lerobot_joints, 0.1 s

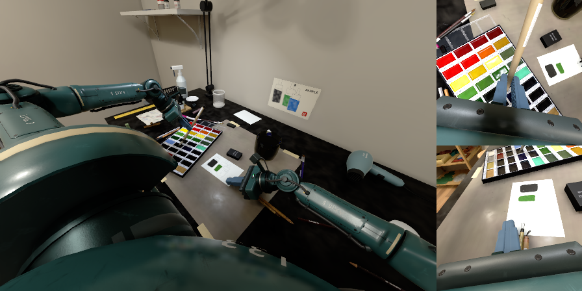R joints 68 -3 -98 75 -63 32 -57, 342 258 16, -27 80 -54, 95 32 0, 0. L joints 74 107 -84 99 -64 55 -46, 371 539 110, 47 -26 -84, -48 -88 0, 10. Torso joints 290. Base. Head 46 41. Camera 88 60 476, 52 54 -66, 72 -70 0
{"right_j1.pos": 68.2, "right_j2.pos": -3.0, "right_j3.pos": -98.5, "right_j4.pos": 74.5, "right_j5.pos": -62.8, "right_j6.pos": 32.3, "right_j7.pos": -57.5, "right_grip.pos": 0, "left_j1.pos": 74.3, "left_j2.pos": 106.7, "left_j3.pos": -84.5, "left_j4.pos": 98.7, "left_j5.pos": -63.8, "left_j6.pos": 55.0, "left_j7.pos": -45.7, "left_grip.pos": 9, "t1.pos": 289.9, "forward.pos": 0.0, "left.pos": 0.0, "turn_left.pos": 0.0, "pan.pos": 45.8, "tilt.pos": 41.4}

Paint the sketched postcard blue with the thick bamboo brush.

{"right_j1.pos": 68.2, "right_j2.pos": -3.1, "right_j3.pos": -98.7, "right_j4.pos": 74.3, "right_j5.pos": -62.9, "right_j6.pos": 32.4, "right_j7.pos": -57.4, "right_grip.pos": 0, "left_j1.pos": 74.0, "left_j2.pos": 106.7, "left_j3.pos": -84.2, "left_j4.pos": 99.3, "left_j5.pos": -64.0, "left_j6.pos": 54.7, "left_j7.pos": -45.0, "left_grip.pos": 0, "t1.pos": 289.7, "forward.pos": -0.1, "left.pos": 0.2, "turn_left.pos": 0.0, "pan.pos": 45.8, "tilt.pos": 41.4}
